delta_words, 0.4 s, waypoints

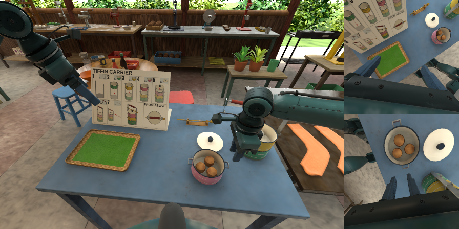R 211 418 295, 1 100 -1, 9 0 100, 29. L -255 237 387, 31 92 23, 64 -1 -77, 109. Base. Head 0 40. Camera 1389, 0 64 77, 100 0 0

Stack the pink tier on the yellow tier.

R left 78 down 39 near 37 cw 1 L right 0 B500500500 E500500
